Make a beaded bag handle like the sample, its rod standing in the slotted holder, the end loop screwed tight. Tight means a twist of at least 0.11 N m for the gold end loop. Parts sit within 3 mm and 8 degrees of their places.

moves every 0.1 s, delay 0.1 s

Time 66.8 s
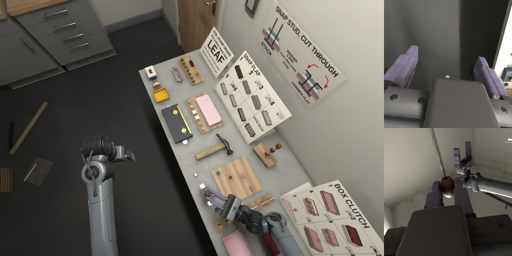C568 R512711262413495550450500413022e577647192 L421700294500600500598500517094e440653206

R500506500
R500507499
R500510500
R500516501
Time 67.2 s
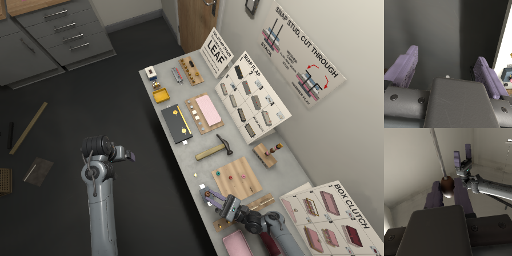C568 R512714262413495550450500413022e577648196 L421700294500600500598500517094e440653206

R500522500
R500527500
R499531500499500500519
R500529501
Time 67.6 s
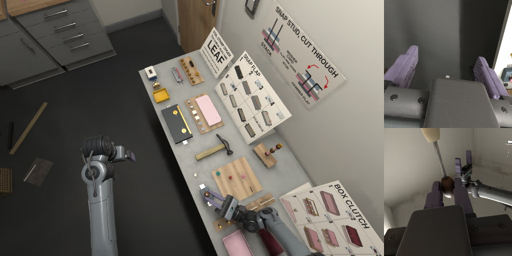C568 R512725262414495550450500414022e577652216 L421700294500600500598500517094e440653206

R502523501500500499500
R502514499
R500505499
hold
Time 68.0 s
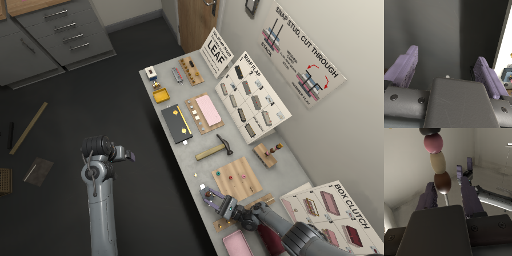C568 R513732262414495550450500414041e574652226 L421700294500600500598500517094e440653206

hold
hold
hold
R503500499498500497500e501500497
R504498497497500495500
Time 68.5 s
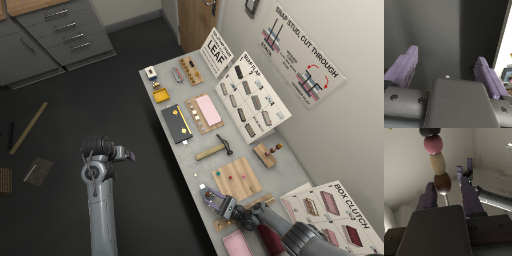C568 R513732262414498551449500414041e574652226 L421700294500600500598500517094e440653206

R505496495497500495500e503500479
R501493497497499497500e498499466
R504493497497499496500e490498455
R512497494497500493500e486496453
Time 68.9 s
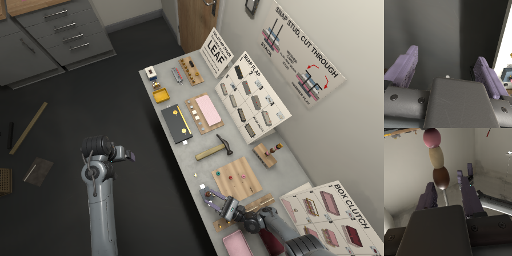C568 R514729261413505550450499413041e573652211 L421700294500600500598500517094e440653206

R515499492496500492500e487492458
R513498494495500491500
R513496494494500489500
R513496492492499486500e493483455
